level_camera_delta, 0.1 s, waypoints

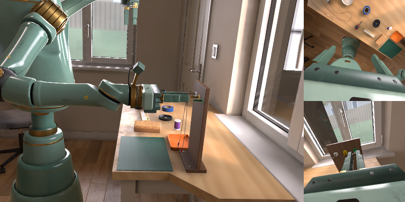R 101 171 687, 100 -1 9, 9 0 -100, 12. L -108 -44 1263, 0 100 0, 39 0 -92, 110. Camera 1279, 2 26 96, 100 -6 0

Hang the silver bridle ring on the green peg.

R505503500500500501495 L500500500
